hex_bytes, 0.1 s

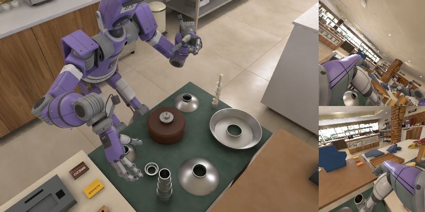R -72 657 377, 67 74 2, 3 0 -100, 96, tips 15 -12 123, 21 106 124, 4 106 125, -13 107 122. L 102 593 859, -55 12 -83, -78 27 56, 72, tips 15 12 123, 15 -105 124, 6 -44 75, -10 -40 66. Base. Camera 977, -1 74 67, 100 1 0

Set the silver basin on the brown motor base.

8008008008008008000008008008008008008008008008008008008007BB78F86F7D57B1778411800800800800800800800800800800800800800800800
